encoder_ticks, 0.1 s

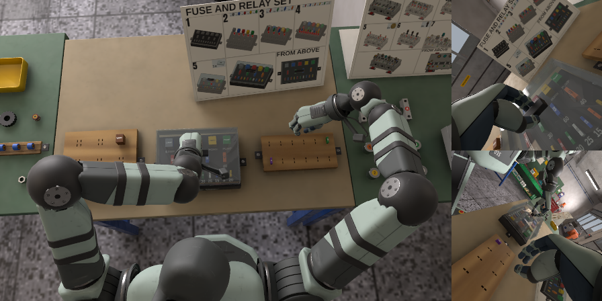R joints 150 34 -9 91 -35 -65 -83, 461 -286 996, 0 9 -100, -1 100 9, 10, tips 12 28 104, 20 50 105, 6 51 105, -9 34 56. L joints 141 6 70 123 67 -2 25, 417 3 979, 0 0 -100, -100 -1 0, 12, tips 13 -26 105, 20 -50 106, 5 -50 105, -8 -36 47. Torso joints 660. Base. Camera 123 -68 1897, 31 -1 -95, -4 -100 -1
3760,2433,1949,3084,1651,1311,1107,10,12,28,104,20,50,105,6,51,105,-9,34,56,3653,2111,2839,3443,2810,2029,2337,12,13,-26,105,20,-50,106,5,-50,105,-8,-36,47,660,0,0,2048

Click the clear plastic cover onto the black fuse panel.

3761,2433,1949,3085,1651,1312,1107,10,12,28,104,20,50,105,6,51,105,-9,34,56,3645,2109,2835,3447,2806,2040,2344,0,14,-36,102,19,-45,104,5,-46,104,-8,-36,47,660,0,0,2048
